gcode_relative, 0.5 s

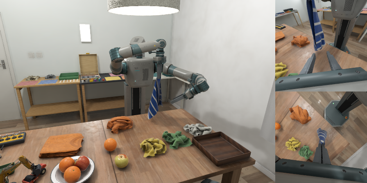R 519 19 394, 0 0 -100, -57 82 0, 2. L 599 120 210, -58 -56 -59, -70 71 3, 49. Base. Camera 1730 -536 712, -91 28 -32, 30 96 0

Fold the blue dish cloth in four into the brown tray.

T1 G91 G1 X-0.1 Y-0.1 Z-0.4 A0.0 B0.1 C11.4 S0.5
T2 G91 G1 X-6.1 Y-13.6 Z-14.3 A-5.9 B5.1 C-5.6 S44.2
